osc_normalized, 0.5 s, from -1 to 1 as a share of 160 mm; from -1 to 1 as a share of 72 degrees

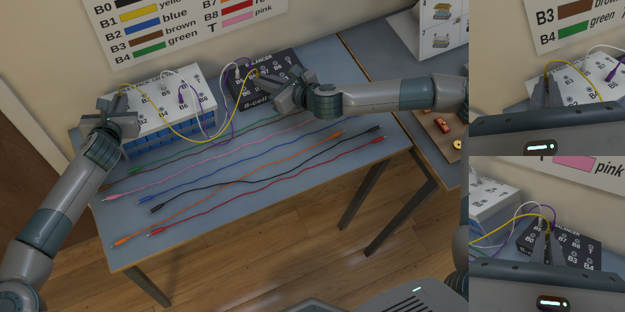R 786 -123 81, 81 29 -50, 34 -94 0, 9. L 837 249 143, 81 -30 -50, -34 -94 0, 9. Base. Camera 120 213 1101, 42 -16 -89, -40 -92 -3

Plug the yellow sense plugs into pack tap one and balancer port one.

[-0.001, 0.003, -0.119, -0.005, 0.016, 0.000, 1.00, -0.005, -0.003, -0.120, 0.008, 0.019, -0.001, 1.00, 0.000, 0.000, 0.000]
